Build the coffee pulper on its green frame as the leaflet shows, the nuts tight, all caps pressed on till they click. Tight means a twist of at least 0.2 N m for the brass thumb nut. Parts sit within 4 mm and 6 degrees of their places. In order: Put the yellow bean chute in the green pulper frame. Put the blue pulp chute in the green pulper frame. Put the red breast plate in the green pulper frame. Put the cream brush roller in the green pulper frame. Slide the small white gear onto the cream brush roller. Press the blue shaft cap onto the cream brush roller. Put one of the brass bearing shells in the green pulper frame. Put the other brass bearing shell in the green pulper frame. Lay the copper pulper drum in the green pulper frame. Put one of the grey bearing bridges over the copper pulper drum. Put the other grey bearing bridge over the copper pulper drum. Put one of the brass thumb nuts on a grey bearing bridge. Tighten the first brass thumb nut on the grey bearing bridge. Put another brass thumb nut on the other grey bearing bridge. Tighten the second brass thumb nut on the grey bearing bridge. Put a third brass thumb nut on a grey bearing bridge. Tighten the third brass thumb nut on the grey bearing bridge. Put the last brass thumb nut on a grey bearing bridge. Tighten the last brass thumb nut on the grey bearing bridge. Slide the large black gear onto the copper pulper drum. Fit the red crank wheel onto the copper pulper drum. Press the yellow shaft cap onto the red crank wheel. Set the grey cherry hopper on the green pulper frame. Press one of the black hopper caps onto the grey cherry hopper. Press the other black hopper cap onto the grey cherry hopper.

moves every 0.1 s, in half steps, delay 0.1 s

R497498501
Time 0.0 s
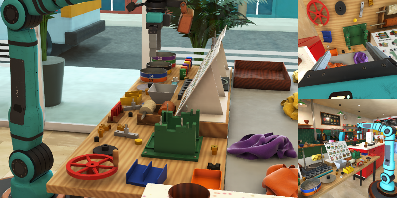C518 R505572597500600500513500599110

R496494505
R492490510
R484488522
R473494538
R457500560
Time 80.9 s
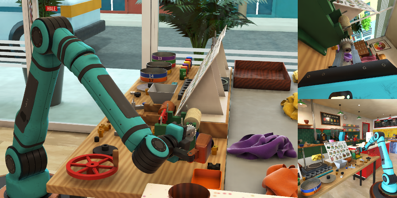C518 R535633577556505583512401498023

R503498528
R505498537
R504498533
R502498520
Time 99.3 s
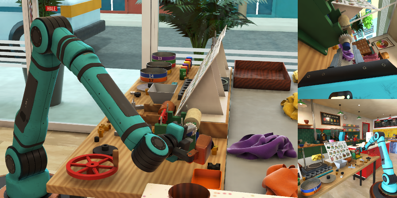C518 R535633577557507582517402497032

R499496502
hold
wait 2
R486496485
R474492470498500499500
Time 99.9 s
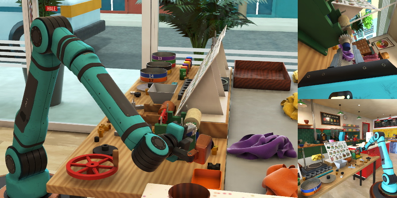C518 R535633577557507582517402497032

R464480469492498504500
R461466483484494510500
R454448504476490515500
R446442516466488520506
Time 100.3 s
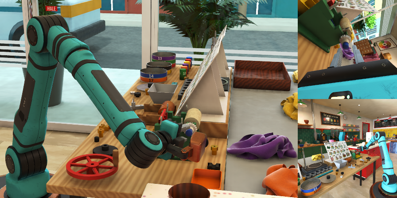C518 R529629572555514583521402503032

R435456538458484524500
R427476556451482526506
R422504580449480528500
R418518591448482525500
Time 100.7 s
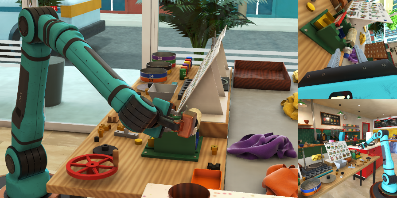C518 R517623579542542580534411530044

R417524599450482524500
R415522599451482520500
R416520597447480521500
R417516595441480521500
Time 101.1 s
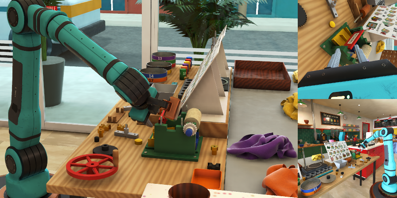C518 R502627597526570566540430559044

R417512595437480519500
R417508593438480518500
R417508593441480514500
R420512592441480512500
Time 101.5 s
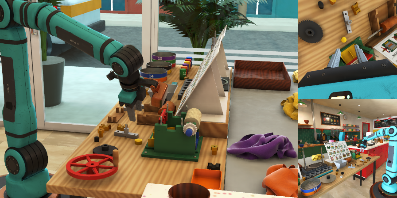C518 R487630614510593536538463585044

R423518588444482511500
R425524587449482509500
R429532588467488506500
R428540592
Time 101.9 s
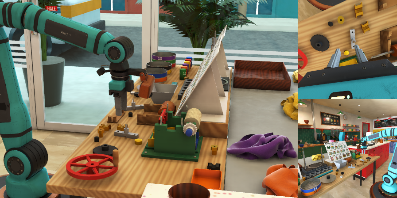C518 R472635632500600501528499596044

R430548593
R432554592
R443550578
R457542560
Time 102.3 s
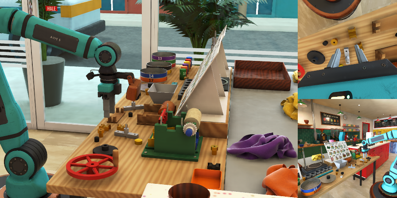C518 R461643647500600499527501596044

R476526536
R488512517
hold
R498498499500500500500
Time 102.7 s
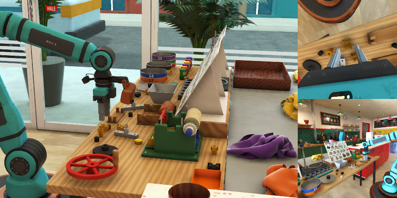C518 R457648653500600500527500596044

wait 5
R500500500
hold
hold
hold
